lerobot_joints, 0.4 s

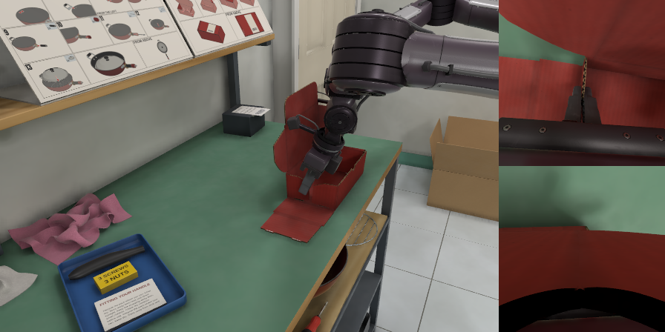R joints 102 20 -115 86 -70 7 152, 540 -96 46, 9 -3 -100, 6 -100 4, 26. L joints 101 28 -115 101 -64 -15 166, 539 106 40, 37 3 -93, 7 -100 0, 2. Torso joints 715. Base. Camera 207 863 512, 49 -75 -44, -85 -52 -5
{"right_j1.pos": 102.1, "right_j2.pos": 19.9, "right_j3.pos": -114.8, "right_j4.pos": 85.6, "right_j5.pos": -69.8, "right_j6.pos": 7.3, "right_j7.pos": 152.0, "right_grip.pos": 24, "left_j1.pos": 101.1, "left_j2.pos": 27.7, "left_j3.pos": -114.8, "left_j4.pos": 101.3, "left_j5.pos": -63.8, "left_j6.pos": -15.3, "left_j7.pos": 165.9, "left_grip.pos": 2, "t1.pos": 715.3, "forward.pos": 0.0, "left.pos": 0.0, "turn_left.pos": 0.0}

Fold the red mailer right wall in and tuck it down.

{"right_j1.pos": 103.7, "right_j2.pos": 9.2, "right_j3.pos": -120.4, "right_j4.pos": 80.0, "right_j5.pos": -75.9, "right_j6.pos": 7.5, "right_j7.pos": 154.6, "right_grip.pos": 0, "left_j1.pos": 100.7, "left_j2.pos": 27.7, "left_j3.pos": -114.9, "left_j4.pos": 100.8, "left_j5.pos": -63.5, "left_j6.pos": -14.4, "left_j7.pos": 165.2, "left_grip.pos": 0, "t1.pos": 714.7, "forward.pos": 0.0, "left.pos": -0.1, "turn_left.pos": 0.0}
